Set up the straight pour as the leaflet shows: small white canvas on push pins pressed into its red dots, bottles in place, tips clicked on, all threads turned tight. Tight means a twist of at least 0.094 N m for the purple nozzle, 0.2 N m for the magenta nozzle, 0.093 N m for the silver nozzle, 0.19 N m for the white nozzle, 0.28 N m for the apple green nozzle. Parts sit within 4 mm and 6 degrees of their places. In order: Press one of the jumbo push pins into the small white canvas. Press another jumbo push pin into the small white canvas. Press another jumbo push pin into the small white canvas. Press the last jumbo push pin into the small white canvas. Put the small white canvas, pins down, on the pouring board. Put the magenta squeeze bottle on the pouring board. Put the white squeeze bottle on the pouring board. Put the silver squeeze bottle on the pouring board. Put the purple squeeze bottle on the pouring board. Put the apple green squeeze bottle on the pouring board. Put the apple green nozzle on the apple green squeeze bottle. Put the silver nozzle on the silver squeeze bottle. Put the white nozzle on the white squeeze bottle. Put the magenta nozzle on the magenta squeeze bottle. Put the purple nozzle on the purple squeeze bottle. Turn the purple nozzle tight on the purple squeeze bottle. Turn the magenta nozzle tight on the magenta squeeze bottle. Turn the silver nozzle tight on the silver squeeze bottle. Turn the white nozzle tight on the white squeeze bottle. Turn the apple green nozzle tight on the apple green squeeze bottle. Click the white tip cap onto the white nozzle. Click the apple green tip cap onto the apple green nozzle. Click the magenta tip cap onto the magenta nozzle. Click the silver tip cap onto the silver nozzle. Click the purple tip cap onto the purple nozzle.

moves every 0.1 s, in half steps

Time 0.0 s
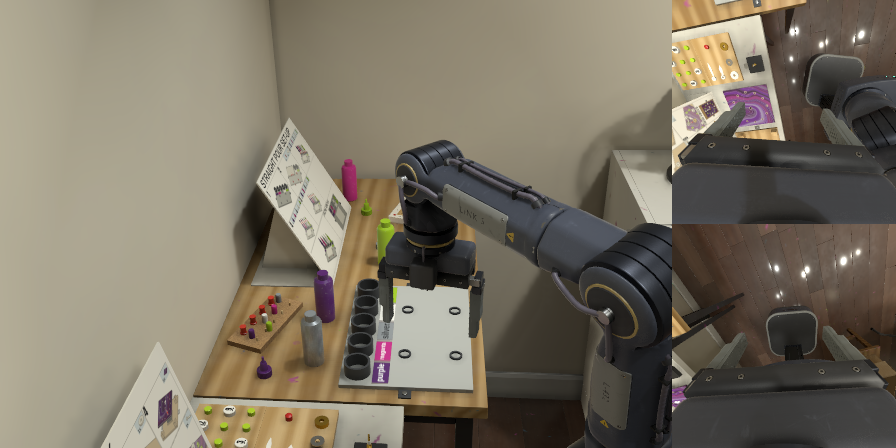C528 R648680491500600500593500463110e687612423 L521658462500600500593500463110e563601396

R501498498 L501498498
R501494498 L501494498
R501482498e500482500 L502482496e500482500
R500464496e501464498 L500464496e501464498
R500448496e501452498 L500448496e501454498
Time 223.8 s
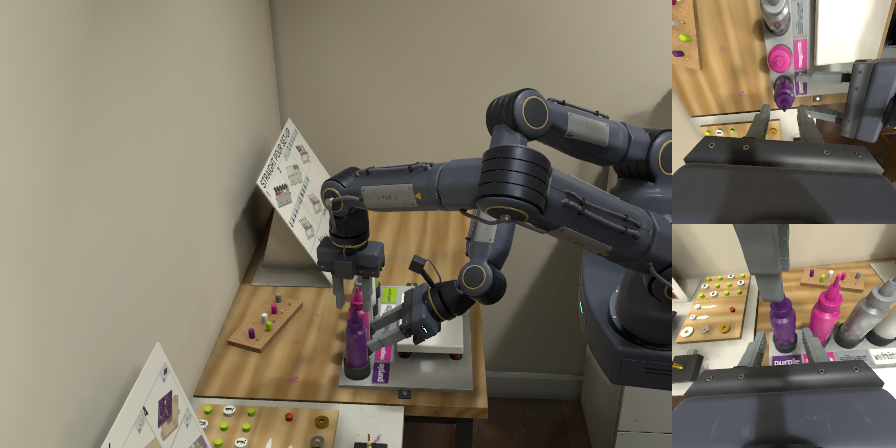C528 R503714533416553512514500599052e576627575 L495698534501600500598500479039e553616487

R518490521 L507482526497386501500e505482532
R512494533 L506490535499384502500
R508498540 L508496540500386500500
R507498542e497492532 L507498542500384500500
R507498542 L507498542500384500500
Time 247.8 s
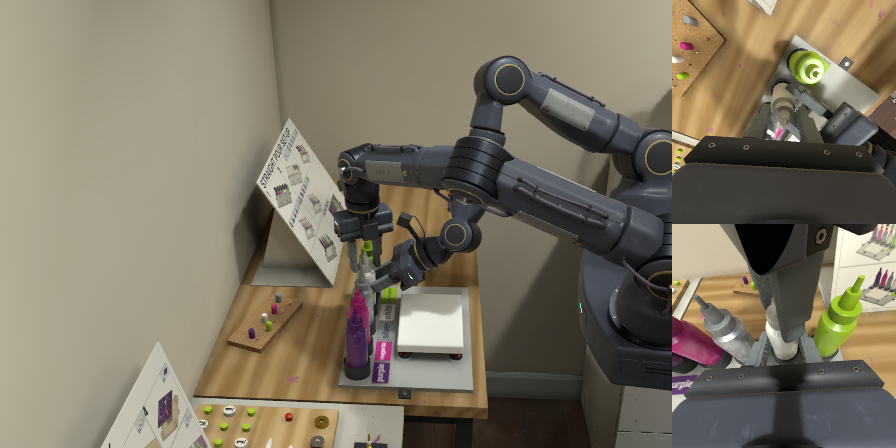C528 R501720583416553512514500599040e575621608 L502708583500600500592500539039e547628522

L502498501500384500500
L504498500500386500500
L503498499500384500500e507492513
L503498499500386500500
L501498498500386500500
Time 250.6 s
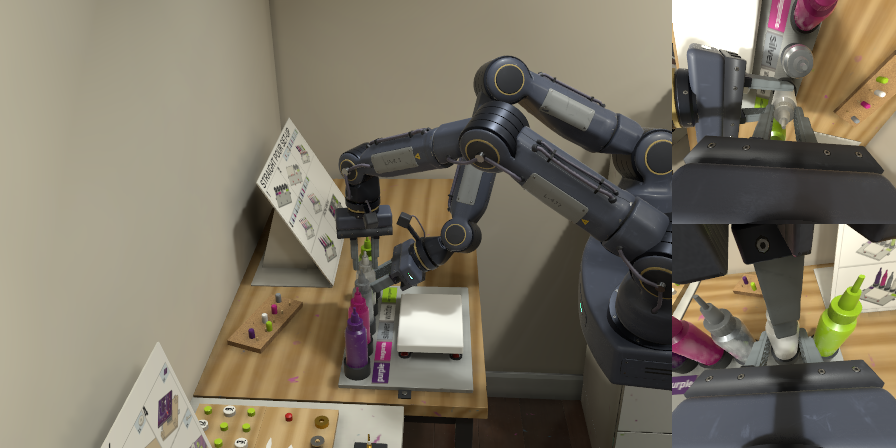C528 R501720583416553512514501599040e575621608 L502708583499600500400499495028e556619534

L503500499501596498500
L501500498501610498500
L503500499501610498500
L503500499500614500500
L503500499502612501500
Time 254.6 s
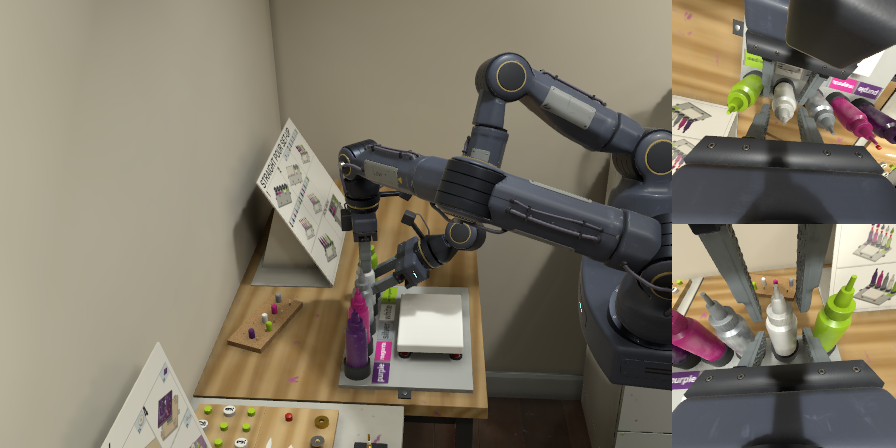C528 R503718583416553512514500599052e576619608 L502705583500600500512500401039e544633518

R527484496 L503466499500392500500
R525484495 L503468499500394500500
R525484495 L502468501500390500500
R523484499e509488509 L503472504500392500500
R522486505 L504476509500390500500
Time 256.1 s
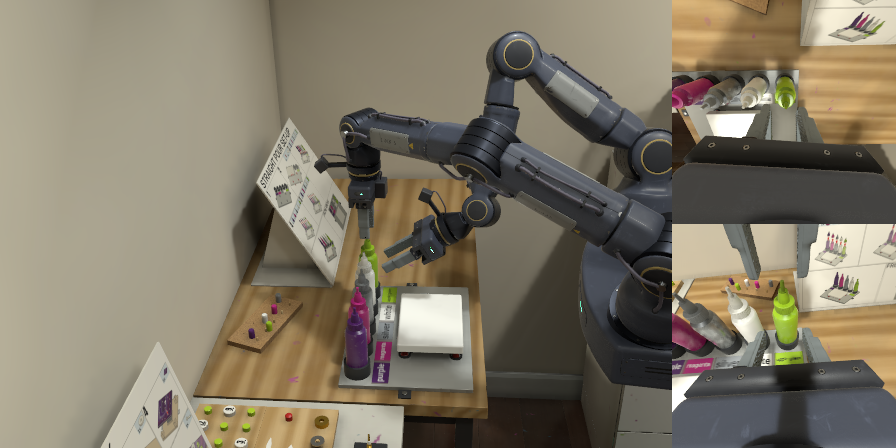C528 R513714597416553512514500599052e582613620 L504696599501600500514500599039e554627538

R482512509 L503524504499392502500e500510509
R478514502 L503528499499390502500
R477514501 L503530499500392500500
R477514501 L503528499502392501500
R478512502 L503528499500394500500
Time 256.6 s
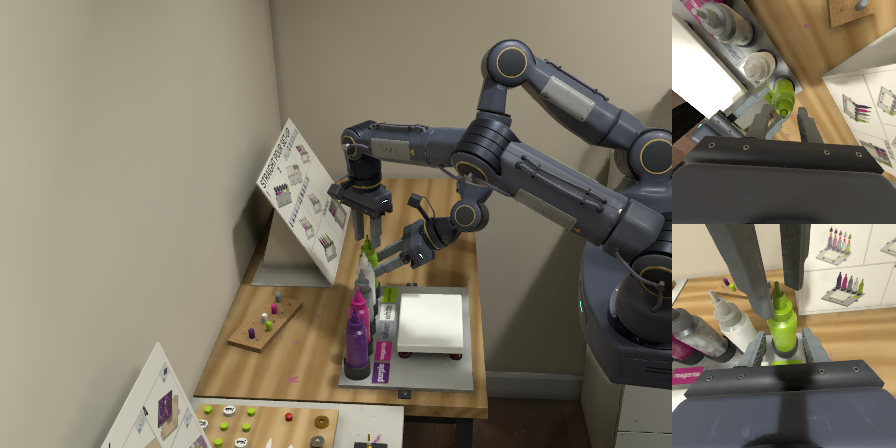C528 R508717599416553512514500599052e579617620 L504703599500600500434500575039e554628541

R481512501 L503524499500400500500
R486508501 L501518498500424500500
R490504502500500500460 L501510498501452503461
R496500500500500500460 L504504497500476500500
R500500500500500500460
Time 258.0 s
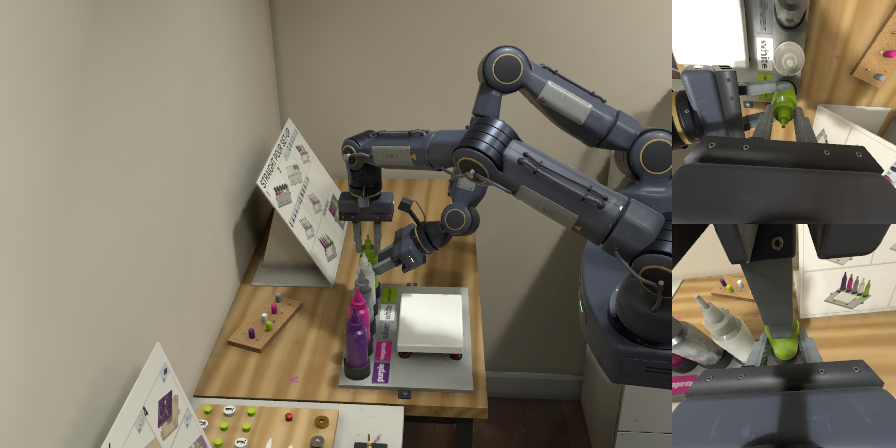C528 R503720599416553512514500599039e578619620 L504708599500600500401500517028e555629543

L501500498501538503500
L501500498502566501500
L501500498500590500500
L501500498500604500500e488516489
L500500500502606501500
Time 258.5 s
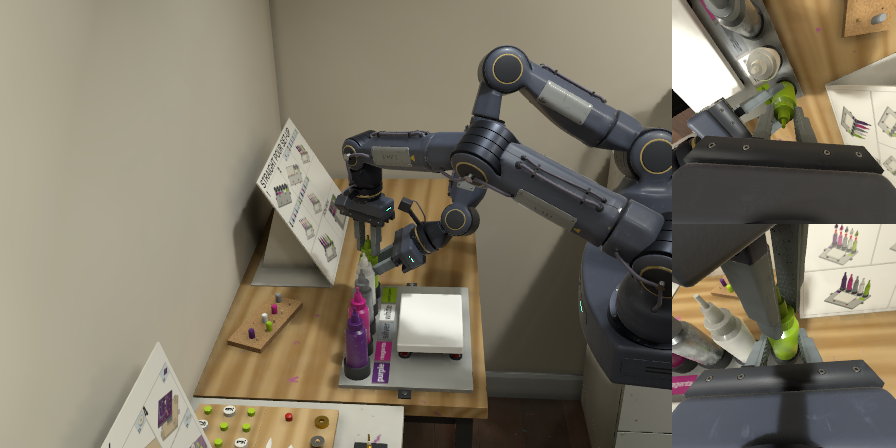C528 R503720599416553512514500599039e578619620 L505708599500600500429500571028e554630541

L500500500502608501500
L500500500502610501500
L500500500502608501500
L500500500503610499500
L500500500503608499500
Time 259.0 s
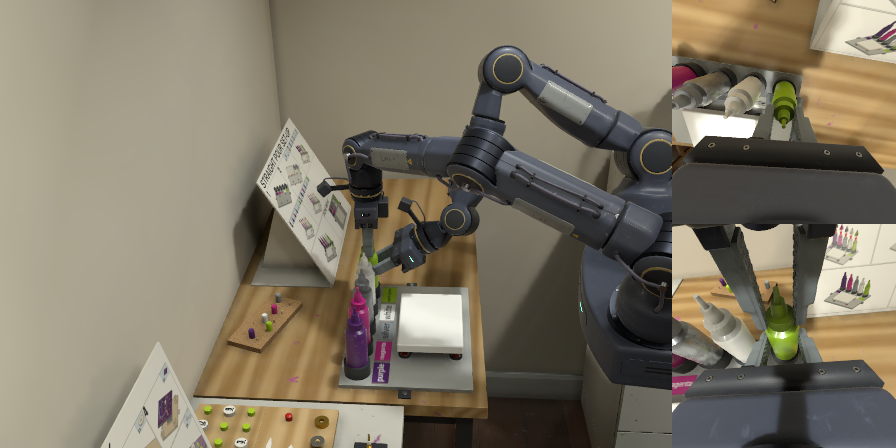C528 R503720599416554512514500599039e578619620 L504708599500600499517501598028e552632539

L502500501503608499500
L502500501503610499500e490516490
L501500503503608499500
L501500503503610499500
L504498502503610499500
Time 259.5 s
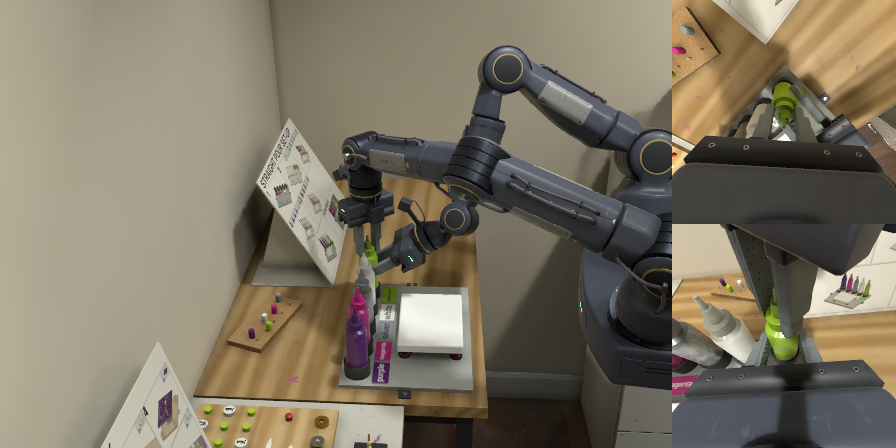C528 R503720599416554512514500599039e578619620 L504708599500600499591501542028e550635537

L504498502503610499500
L504498502502608496500
L504498502502610496500
L504498502501610498500e491520495
L505498503501610498500
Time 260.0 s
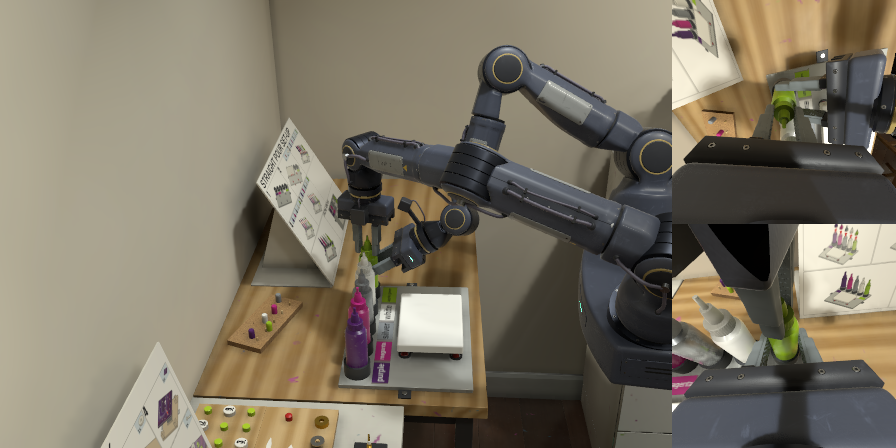C528 R503720599416553511514501599039e578619620 L504709599499600499586500449028e549637535

L506498501501608498500
L506498501501608498500
L504498500499610497500
L504498500499608497500
L504498500500604500500
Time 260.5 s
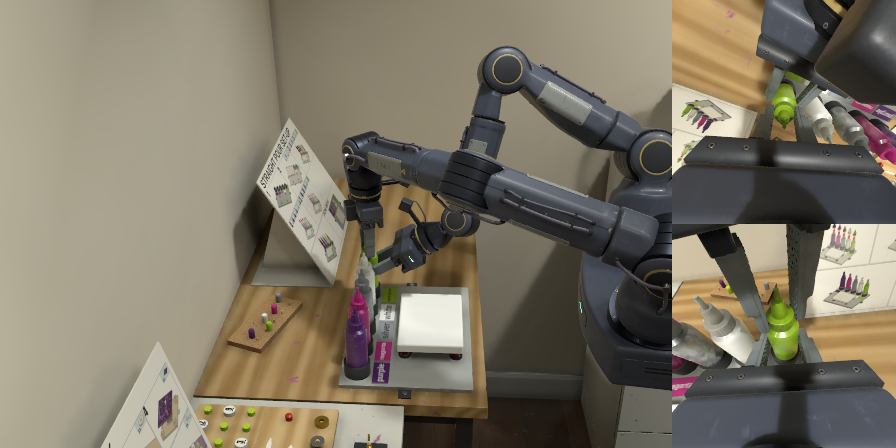C528 R503720599416553512515501599039e578620620 L504709599500600500509499400028e548639535

L503498499500582500500
L503498499500558500500
L503498499500534500500
hold
hold
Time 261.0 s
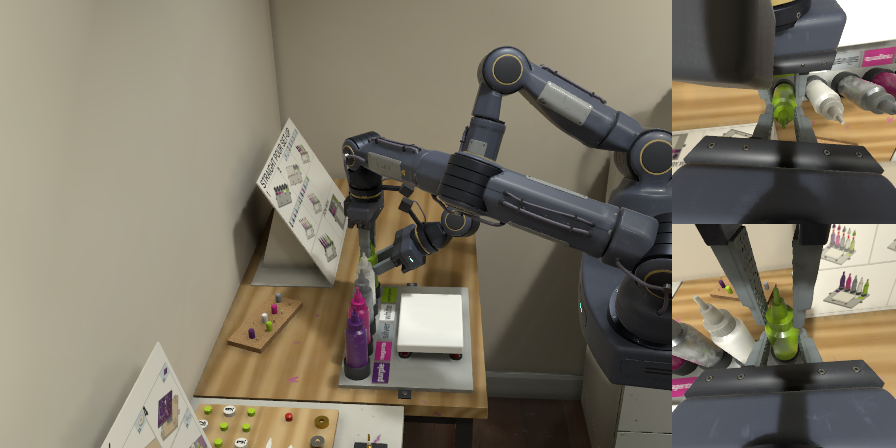C528 R503720599416553513516501599039e578620620 L504709599500600500467500406028e547639534

hold
R503500499500496500513 L503498499500502500511
hold
hold
hold
hold
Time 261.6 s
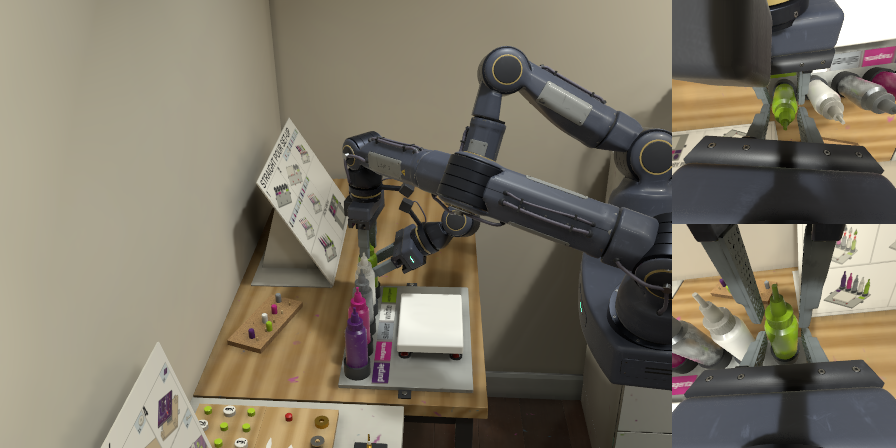C528 R503720599416553512514501599052e578620620 L504709599500600499466499406039e547639534

hold
hold
hold
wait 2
R502498496
hold
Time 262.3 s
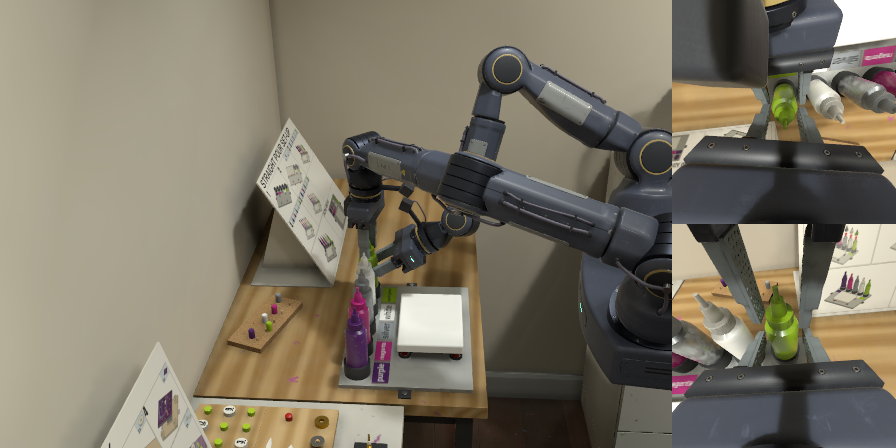C528 R503720599416553511514501599052e578620620 L504708599500600500466500406039e547639534

hold
hold
R508494498 L502492496
R518488496 L502480496500496500500
R532476495 L503456499500486500500e504490500
R542468493 L503436499502472501500
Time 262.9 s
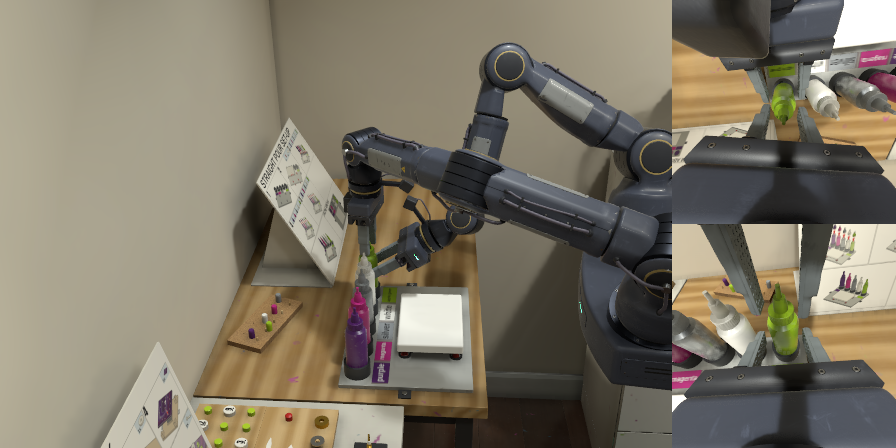C528 R506718599416553511514501599052e579617620 L504705599500600500469500405039e548638534

R542460493498500499500 L502430488500452500500
R537458495496496495500 L503438477500436500500
R526462498487490491500 L503456465500426500500
R517472502477486483500 L505478457500424500500
R513482505471482473500 L505490448500420500500
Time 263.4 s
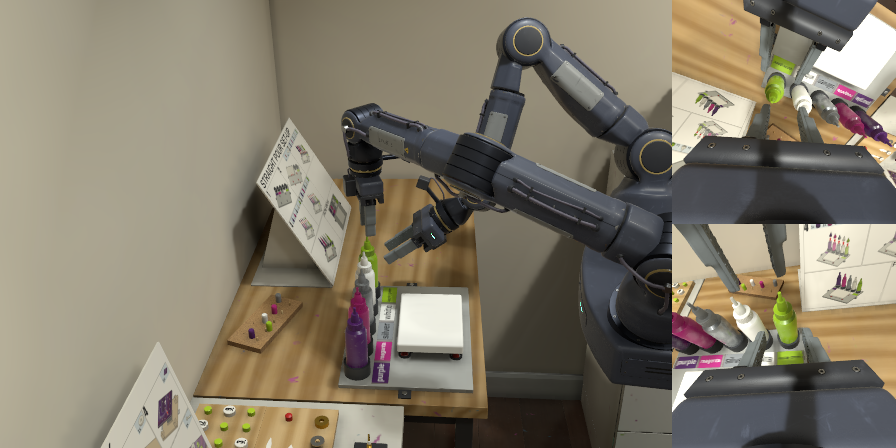C528 R514709598419559502508509599052e589607626 L505692593500600500523500403039e549628528

R515490506469480465500 L507496445500420500500
R520496509475482457500 L506498442498418499500e499476450
R522498509481484454500 L504498446498420499500e502480454
R521494507488490450500 L504496446500420500500
R521494511497496446500e487474396 L505496444500420500500
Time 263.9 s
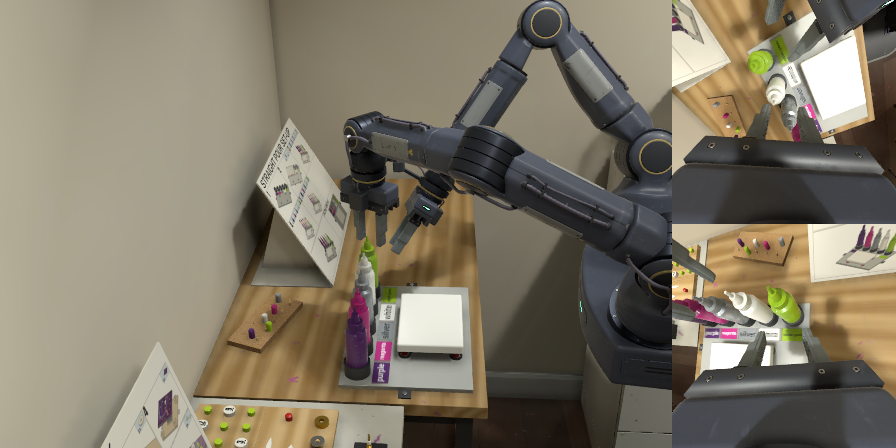C528 R519708601447582478502527596052e598598624 L506691579500600500581500442039e549621515

R522494514507502445500e477488386 L505498444500420500500
R526498523515510442500 L506498446500420500500
R525494522520516445500 L507498445500418500500
R523492521524518451500 L506496446500420500500
R518494517522516462500 L504498446500420500500
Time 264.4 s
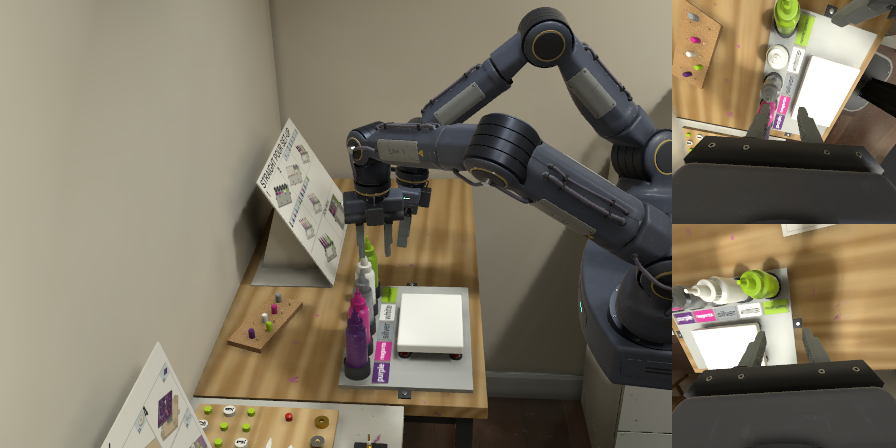C528 R524706605489599492520510597052e591599599 L507691565500600500599500510039e554612505

R512496511518510475500 L506498446500422500500
R507500504509506487500 L506496446500420500500
R504500502 L506496446500420500500e515482472
L506498446498420499500
L505498448500422500500
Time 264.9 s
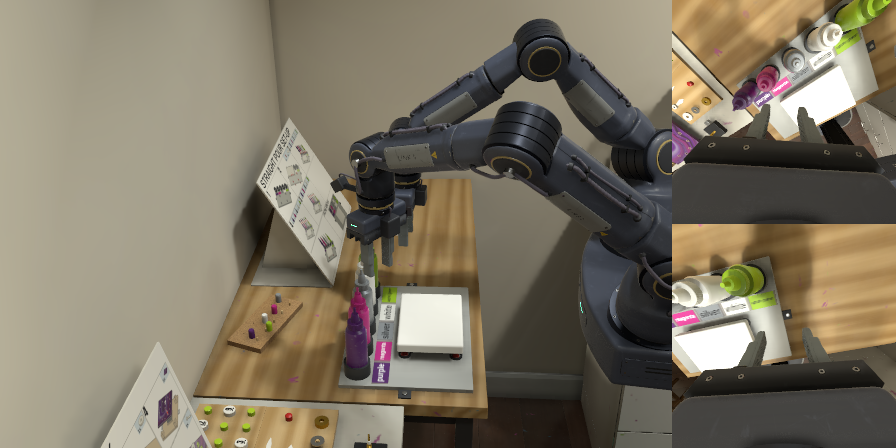C528 R525705607501600500526500597052e588602594 L507691552500600500574500568039e559606498

R503498499 L505496453500428500500
L505496457500438500500
L503498470500454500500
L505500482500472500500
L504498493500488500500
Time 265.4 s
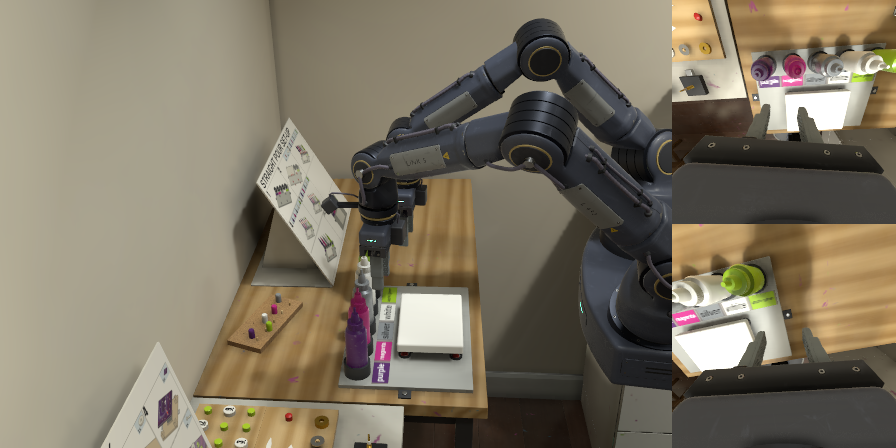C528 R525705607500600500526500597052e589602594 L508691542500600500527500596039e563602494

hold
L502498501
hold
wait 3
R504500502 L503498504
hold
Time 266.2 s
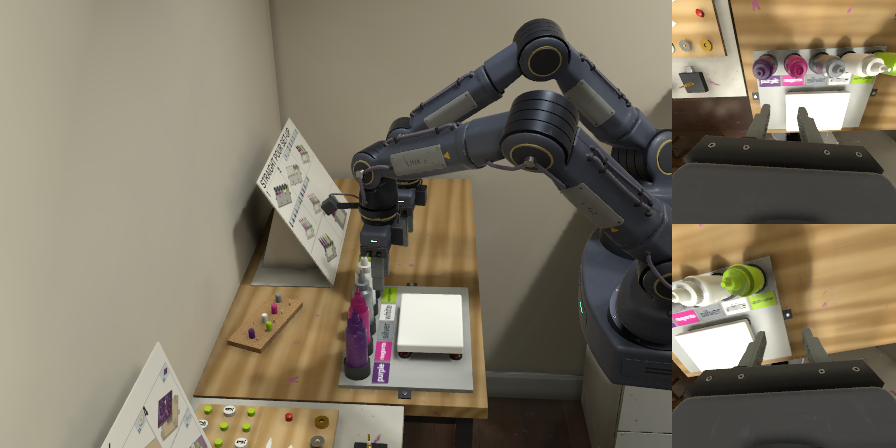C528 R525705607500600500526500597052e589602594 L508691542500600500525500597039e563602495

hold
hold
hold
B506500491
B516499474
L499500502 B527497455
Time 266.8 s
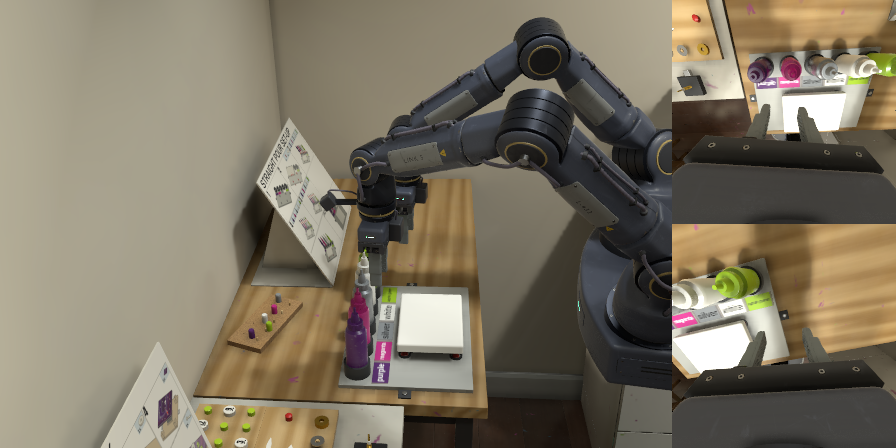C528 R526705609500600500528500596052e587602596 L507690544500600500527500596039e559602498

B535496442
B539496435
B539496434
B536496439
B529496451
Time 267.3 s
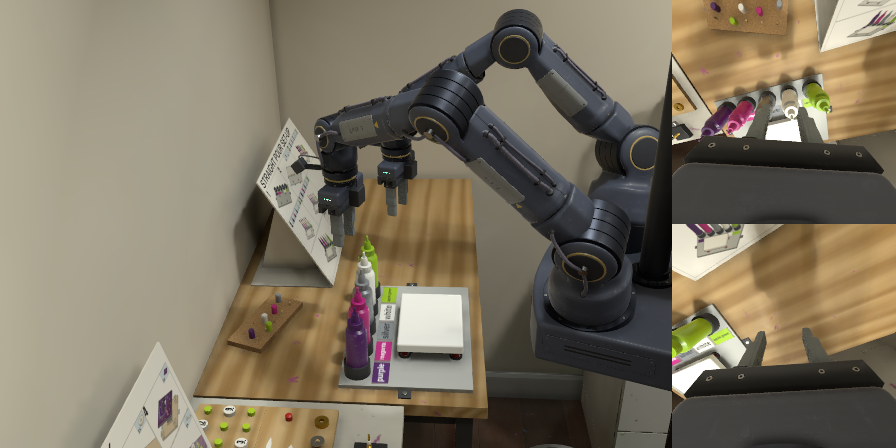C528 R524706645501600500549500587052e582602617 L491691586500600500548500588039e533602526

B520498466
B509499485
hold
hold
hold
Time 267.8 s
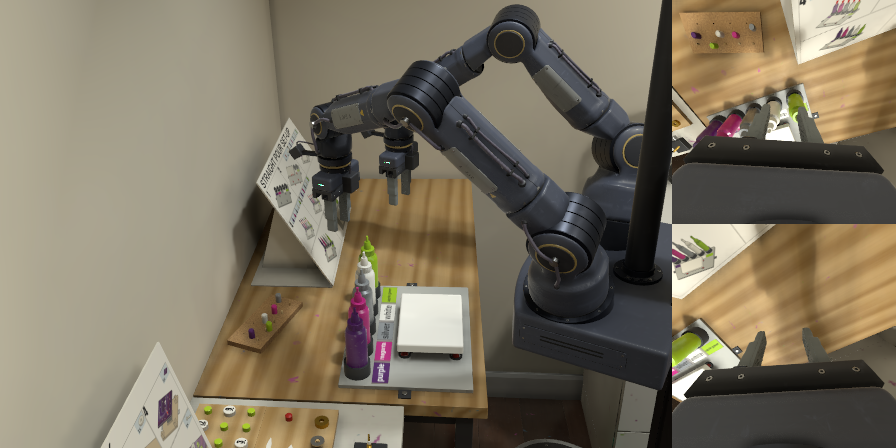C528 R526705654500600500554500584052e582602622 L490690597500600500554500584039e528601536

hold
hold
hold
hold
L501492498
L498486499
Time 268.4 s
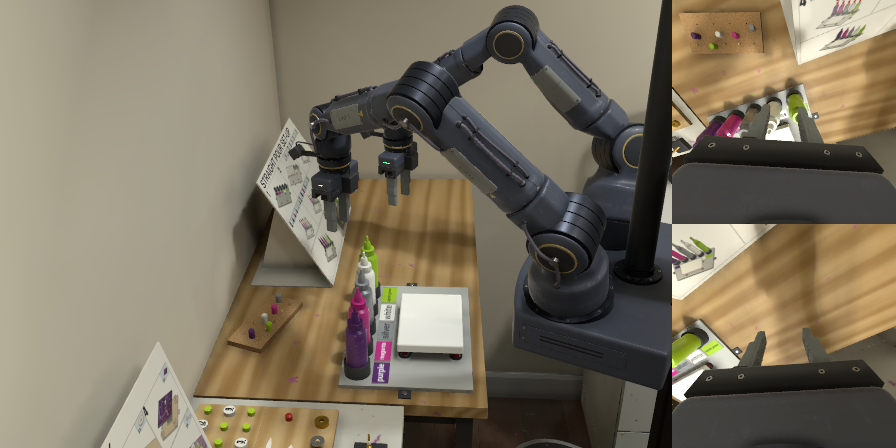C528 R526706654500600500554500584052e582602622 L489690598500600500554500584039e528601536

L488490493
L472502485500500500482
L451526474
L435546468500498500500
L425562462
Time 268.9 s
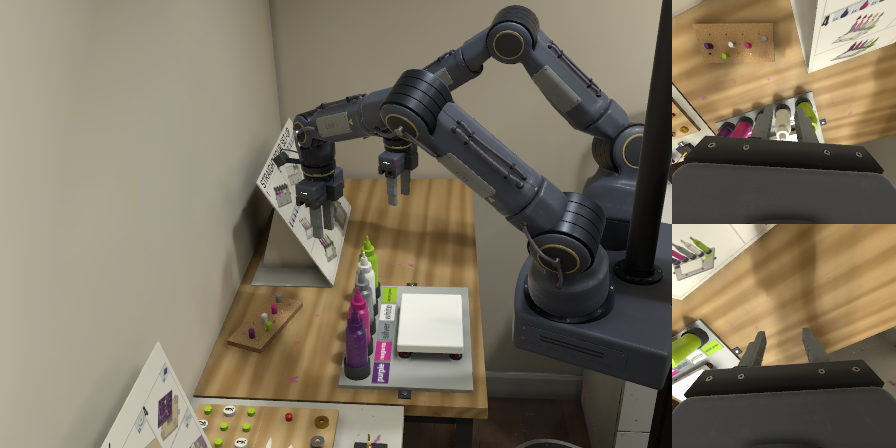C528 R526706654500600500554500584052e582602622 L479694593500600500553500585023e524606535

L421566461
L420568460
L421568461499498502500
L423568461
L425566462
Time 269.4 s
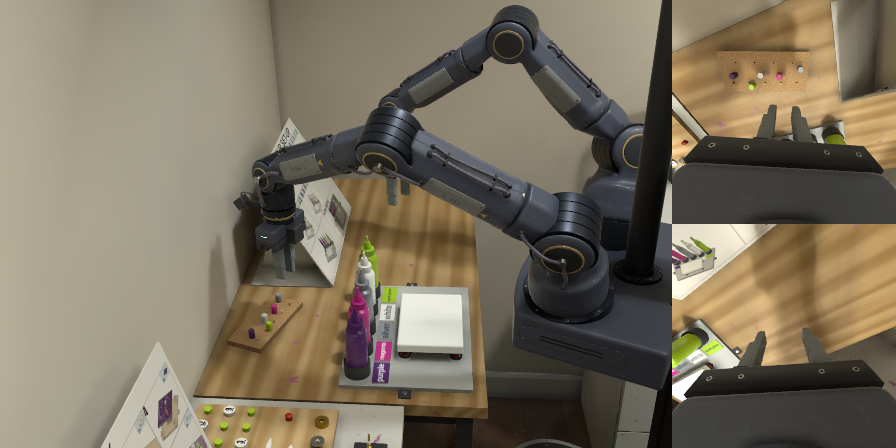C528 R526706654500600500554500584052e582602622 L459712583501600500552500585021e513621536

L437560469
L456552477
L475540487
L489524494
hold
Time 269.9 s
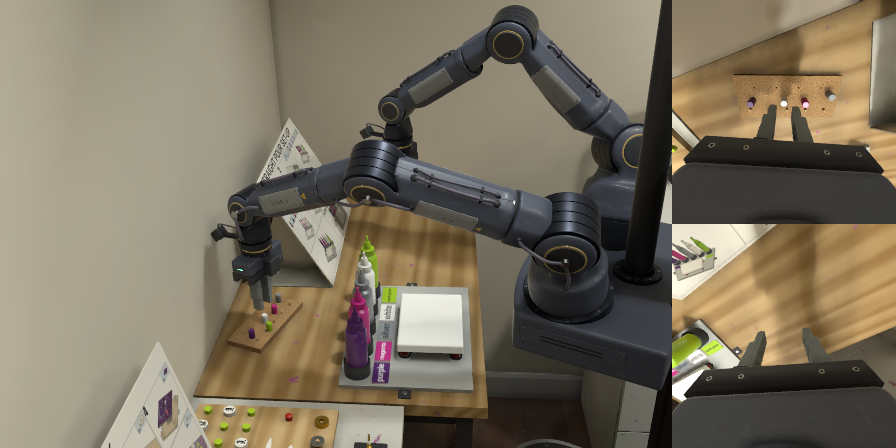C528 R526706654500600500554500584052e582602622 L448725577500600500552500585021e507634537

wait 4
L504498502
hold
L504498502
hold
hold
L502508501502498501500
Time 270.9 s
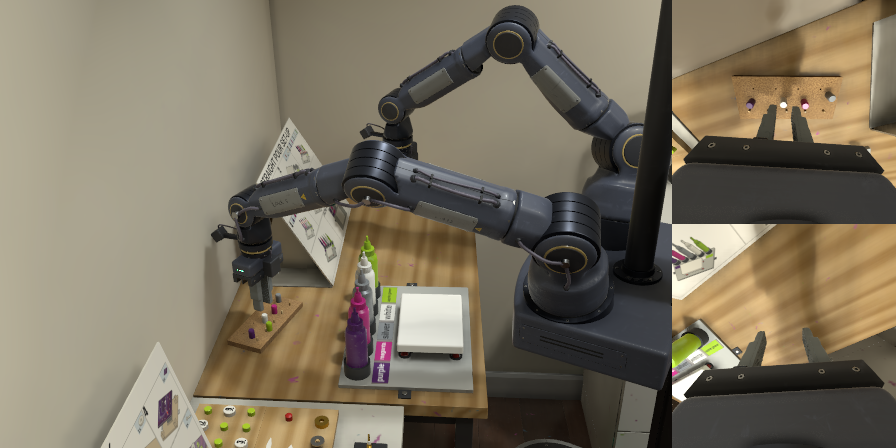C528 R526706654500600500554500584052e582602622 L448725577500600500552500585021e507634537

L503518499
L503530499
L503534499
L503530499
L503518499
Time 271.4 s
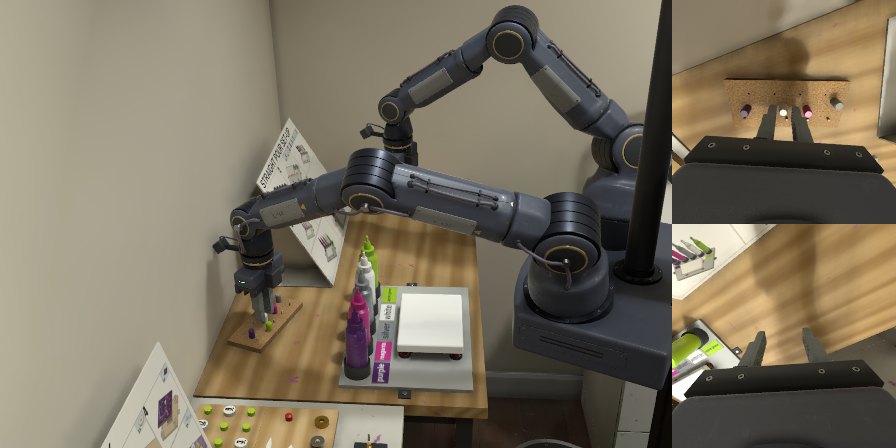C528 R526706654500600500554500584052e582602622 L448732578500600500551500586021e506638538

hold
L503500499
L503498499500500500479
hold
L502500501
hold
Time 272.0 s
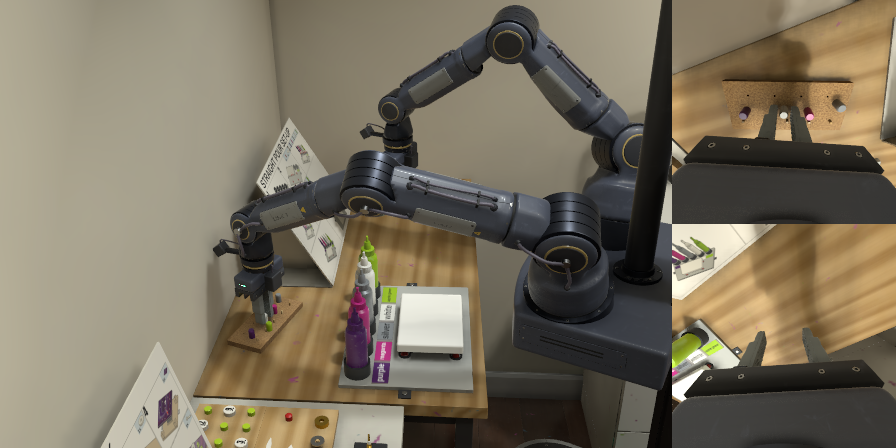C528 R526706654500600500554500584052e582602622 L448733577500600501551500586012e506639538

hold
hold
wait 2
L503490499
L504480500
L515464501e506476489
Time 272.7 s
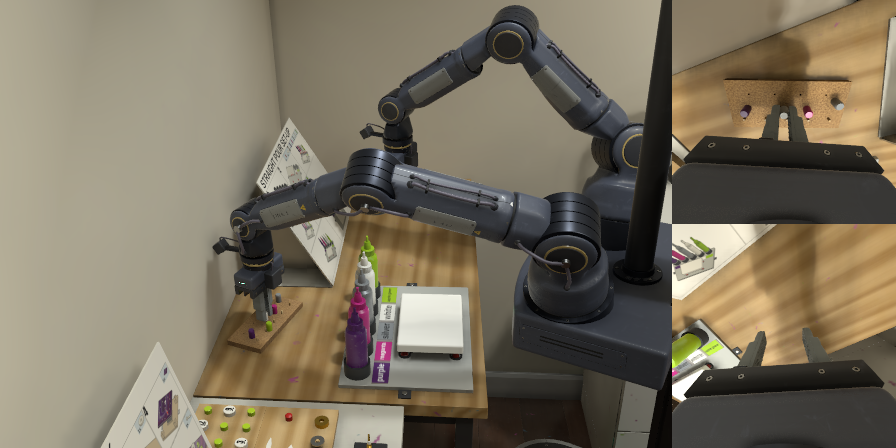C528 R526706654500600500554500584052e582602622 L448731578500600500551500586012e506638538

L530452503e510460485
L550442504
L570436505
L586434509
L595434509
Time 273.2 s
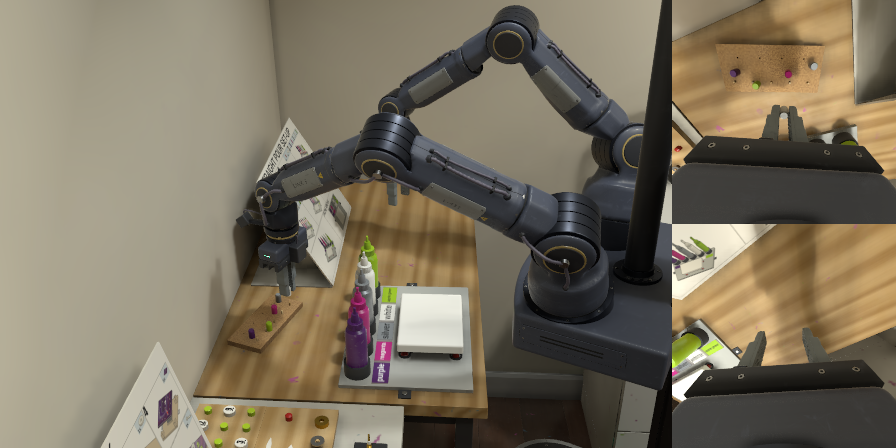C528 R526706654500600500554500584052e582602622 L464716579499600501551500586012e513621533

L596434508
L596434508
L595436509
L595436509
L595436509
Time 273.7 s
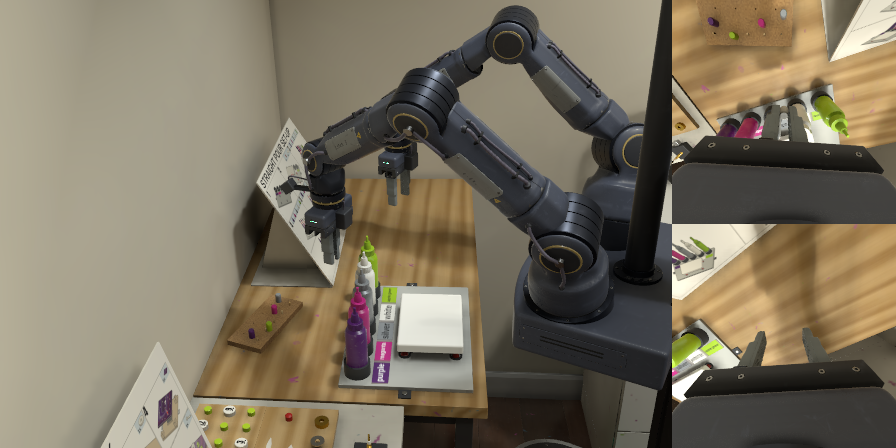C528 R526706654500600500554500584052e582602622 L487700581499600501551500586012e527602528

L588444508
L573460507
L555478507
L532496503
L515504501
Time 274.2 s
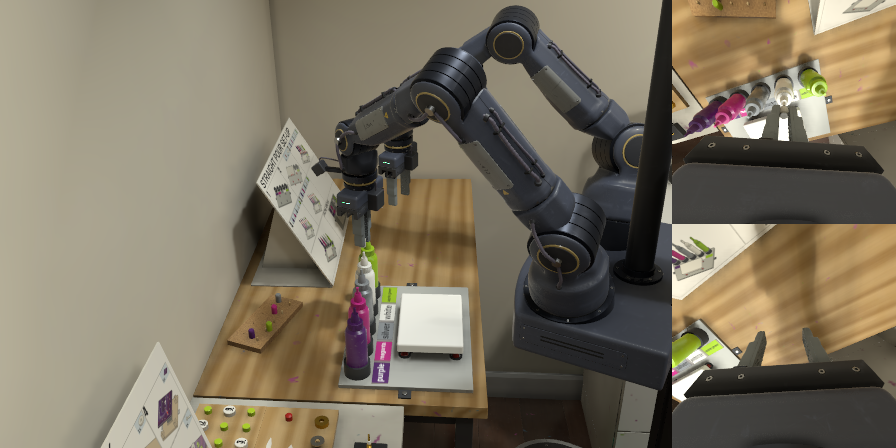C528 R526706654500600500554500584052e582602623 L501693583500600501551500586012e536594525

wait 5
L503500499
hold
hold
hold
L502506501
L502514501
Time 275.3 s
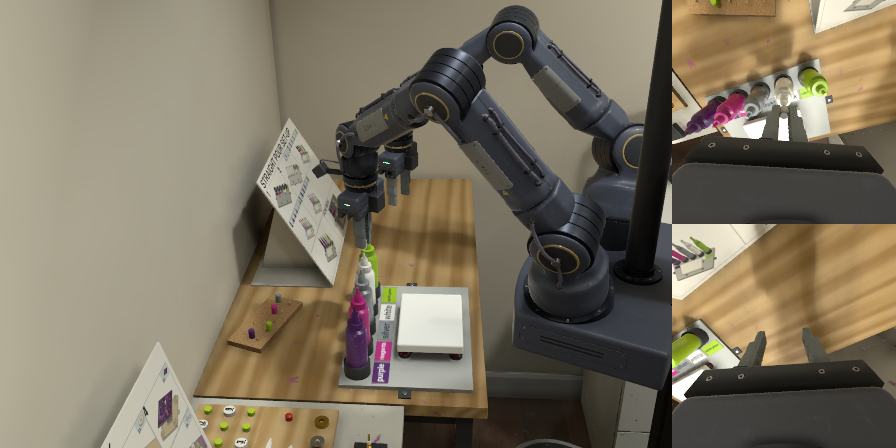C528 R526706654500600500554500584052e582602622 L502695583500600501551500586012e535594525

L503522499
L503524499
L503524499e484514505
L502522501
L502516501
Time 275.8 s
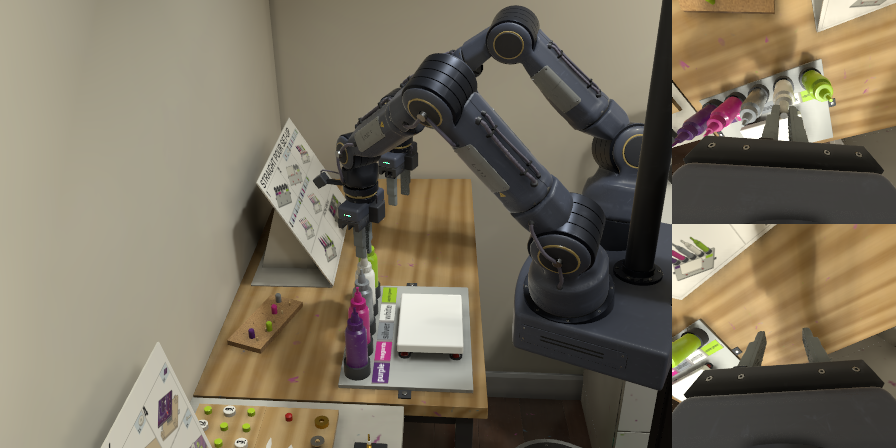C528 R526706654500600500554500584052e582602622 L502700583500600501551500586012e533596526

L503516499
L503514499
L501508498
L501500498
L501492498
